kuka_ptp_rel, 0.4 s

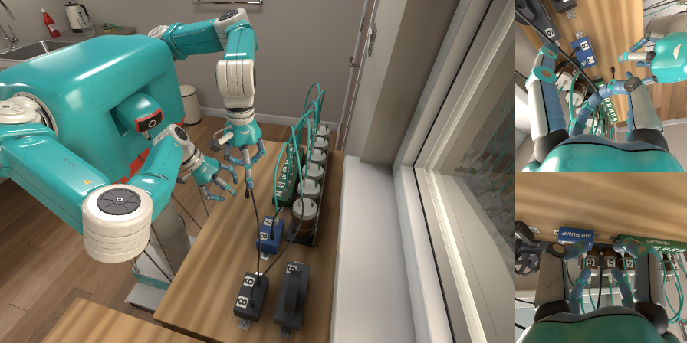R joints 74 35 -87 131 34 -88 57, 372 -57 138, 55 16 -82, 39 81 43, 50, tips 0 -31 123, 32 0 123, 0 32 123, -32 0 123. L joints 107 11 -83 66 106 -83 101, 446 -84 271, 2 -2 -100, -90 -44 -1, 0, tips 0 6 111, 75 0 122, 0 -6 111, -76 0 122. Torso joints 472. Base. Camera 628 -539 672, -24 72 -66, 96 29 -4

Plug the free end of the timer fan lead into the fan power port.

R: PTP_REL {A1 1.00, A2 -0.66, A3 0.28, A4 -9.55, A5 2.16, A6 7.13, A7 -5.27}
R: GRIP(34.6)
R: SET_thumb({thumb_x 0.0, thumb_y 9.3, thumb_z -1.9})
R: SET_index({index_x -13.2, index_y 0.0, index_z -2.3})
R: SET_middle({middle_x 0.0, middle_y -13.3, middle_z -2.3})
R: SET_ring({ring_x 13.2, ring_y 0.0, ring_z -2.3})
L: PTP_REL {A1 -0.04, A2 0.01, A3 -0.02, A4 0.06, A5 -0.03, A6 0.04, A7 0.03}
